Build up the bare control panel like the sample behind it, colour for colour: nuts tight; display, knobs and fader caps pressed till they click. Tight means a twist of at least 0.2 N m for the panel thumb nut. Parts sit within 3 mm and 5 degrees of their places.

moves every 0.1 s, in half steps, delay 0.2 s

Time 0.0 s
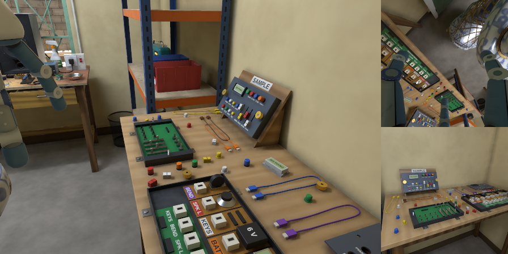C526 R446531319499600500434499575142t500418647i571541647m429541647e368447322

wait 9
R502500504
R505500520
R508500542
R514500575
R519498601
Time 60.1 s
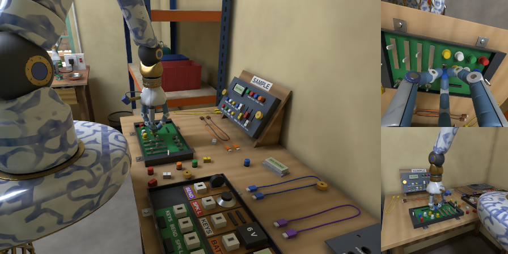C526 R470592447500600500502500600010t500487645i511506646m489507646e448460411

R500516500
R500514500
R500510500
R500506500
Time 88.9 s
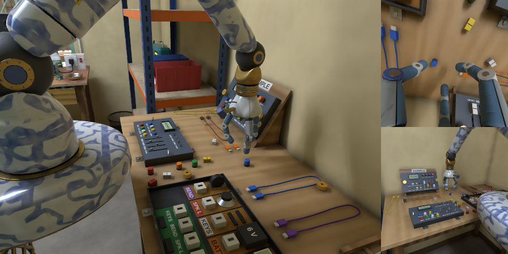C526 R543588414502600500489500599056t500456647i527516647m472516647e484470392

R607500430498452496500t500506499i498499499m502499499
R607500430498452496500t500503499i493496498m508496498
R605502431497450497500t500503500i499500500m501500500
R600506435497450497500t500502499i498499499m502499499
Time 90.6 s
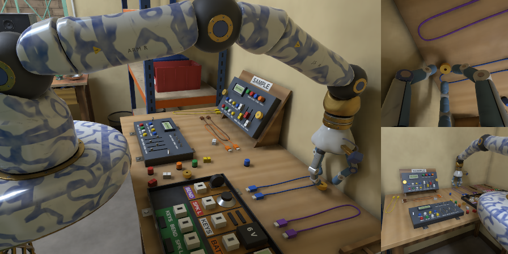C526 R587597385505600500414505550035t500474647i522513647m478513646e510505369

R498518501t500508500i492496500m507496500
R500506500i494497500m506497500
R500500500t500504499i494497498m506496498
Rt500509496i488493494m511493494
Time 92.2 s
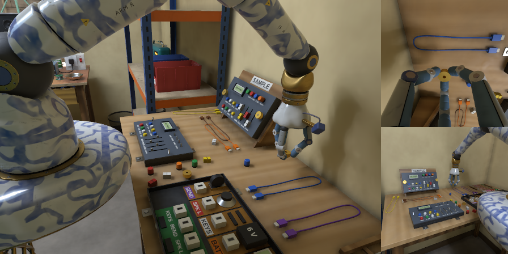C526 R564588402505600501401505517018t500482646i515508646m485508645e500481374

R396498575501460502500
R398498576501460502500
R396498577501460502500
R396500575499460503500
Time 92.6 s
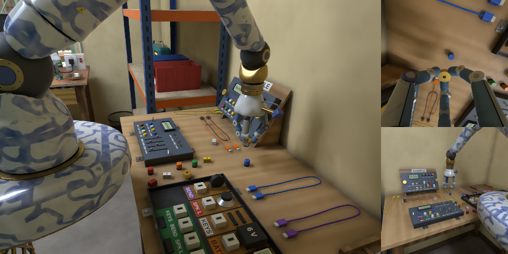C526 R541587419504600502401504486018t500482646i515508646m485508645e491471380

R396498575499460503500
R396498575501460502500e463486541
R396498575501462502500
R396500575501462502500
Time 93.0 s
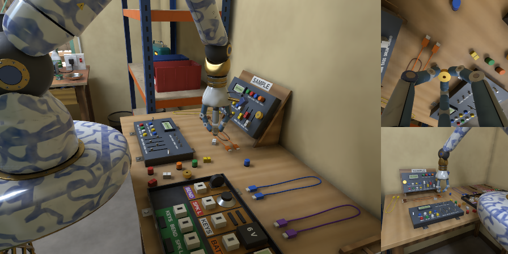C526 R518587435502600502410503457018t500482646i515508646m485508645e484466387

R396498577501460502500
R396498575503460501500
R396498575503460501500
R397498574500460500500
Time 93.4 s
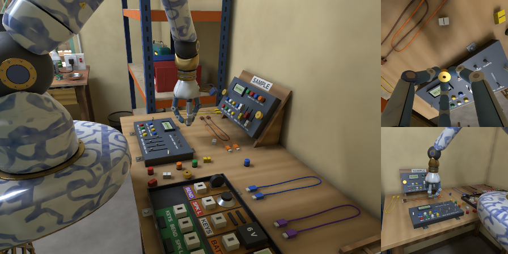C526 R495587452501600503427503432018t500482646i515508646m485508645e476465397

R402498570500462500500
R409498565503462501500
R428498550503460501500e476512530
R454500534503464501500
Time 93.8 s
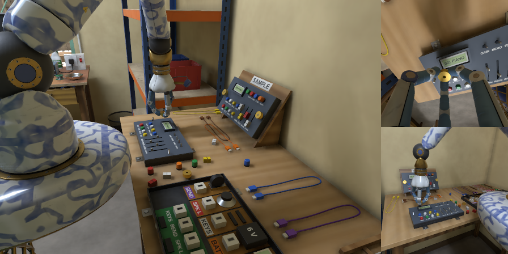C526 R473587468500600504450503413018t500482646i515508646m485508645e469467406

R478500519502478499500
hold
hold
R501498497
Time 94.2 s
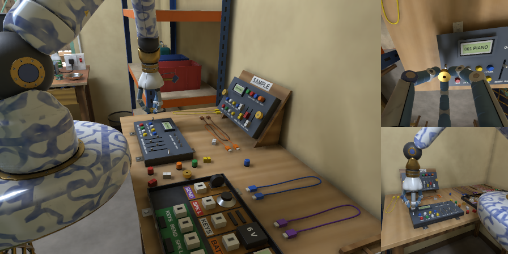C526 R464587475500600505470504405018t500482646i515508646m485508645e466469411

R501500497501500502500
R501504497
R501508497
R501510497
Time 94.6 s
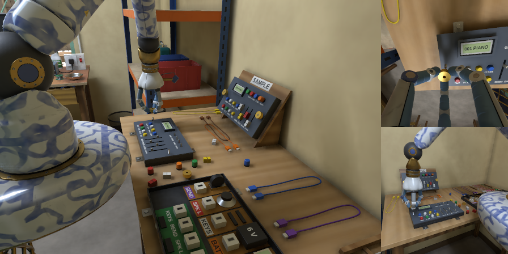C526 R464587474499600505470505405018t500482646i515508646m485508645e466469411

R501510497
R500510500
R500510500
R500510500
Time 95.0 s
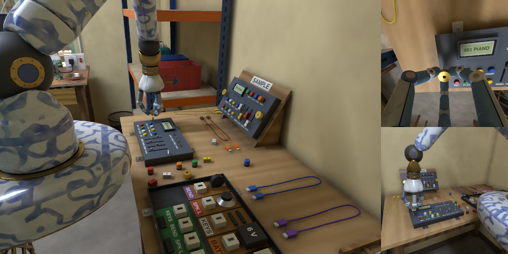C526 R465589474499600505470504405018t500482646i515508646m485508645e466470412

R500512500
R500512500
R500510500
R502510499
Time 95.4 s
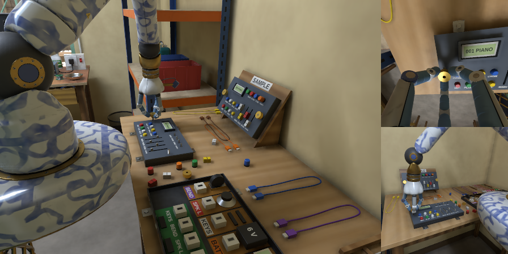C526 R465592474499600505470504405018t500482646i515508646m485508645e467472413

R502510499
R500510500
R499506498
hold
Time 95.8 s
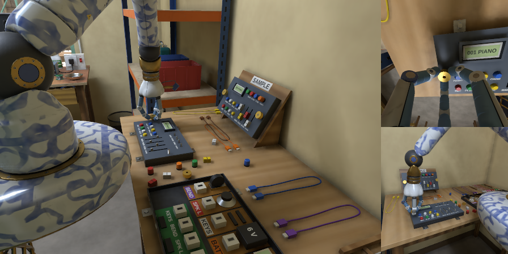C526 R465594474499600505470504405018t500482646i515508646m485508646e467473414

hold
Rt500507497i491496496m509495496
Rt500501500i499500500m501500500
Rt500499500i501500500m499501500
R502502499t500499500i501501500m499501500
Rt500498499i502501499m499501499
R500500500i501501500
hold
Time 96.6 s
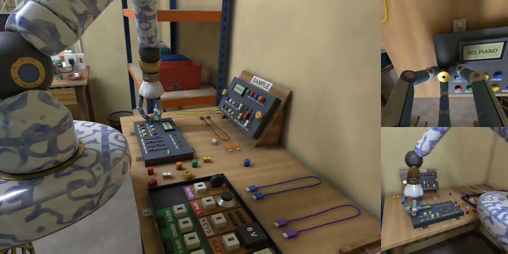C526 R465595474499600505470504405022t500480646i516508646m483509646e467474414

Rt500501500
R500498500497500499500t500501500
R499498498492500497500
R497496497490500498500
hold
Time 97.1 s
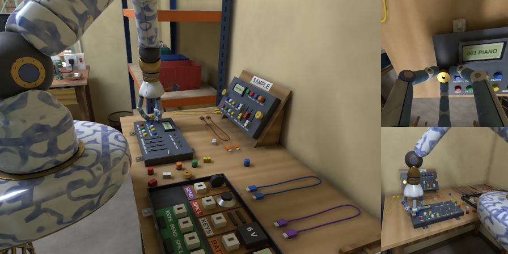C526 R465595474499600504470504405024t500479646i517509646m482510645e467474414

hold
hold
Rt500499501i497499501m502499502
Rm502499502
